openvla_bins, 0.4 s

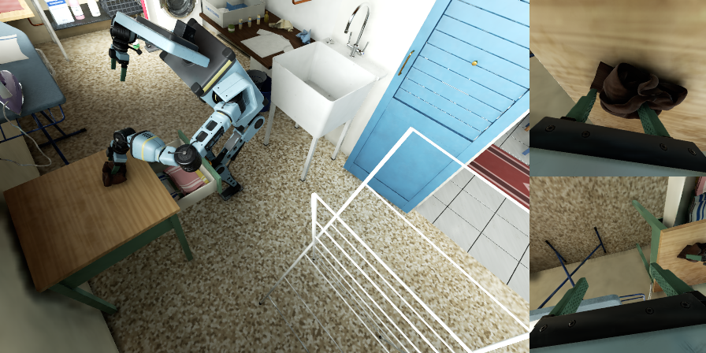R -754 -532 1337, -41 72 56, 63 67 -41, 110. L -735 -54 1257, -60 58 55, 42 82 -40, 71. Base. Camera 1806, 10 -58 -81

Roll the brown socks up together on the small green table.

128 128 128 128 128 128 255 126 129 126 127 128 128 142 128 128 128
